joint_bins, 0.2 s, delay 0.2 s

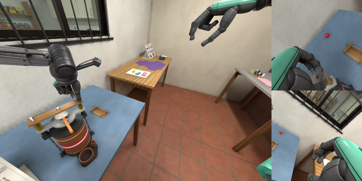R joints 88 82 -29 96 111 -87 -12, 433 -374 548, 28 20 -94, 77 54 35, 30, tips 15 24 124, 24 69 126, 6 69 125, -10 40 66, -22 39 59. L joints 136 30 -122 105 82 -77 99, 538 113 296, -1 1 -100, -89 -46 0, 21, tips 15 -27 125, 24 -62 125, 6 -64 126, -10 -41 58, -21 -40 52. Torso joints 239. Base. Head -19 27. Camera 144 -29 570, 78 -29 -56, -32 -95 4

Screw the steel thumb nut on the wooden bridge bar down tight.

128 128 128 128 128 128 127 81 128 128 128 128 128 128 128 128 128 128 128 128 128 128 128 117 149 137 125 149 162 34 14 128 127 128 128 128 128 128 128 128 128 128 128 128 128 128 128 128 128 128 128 128
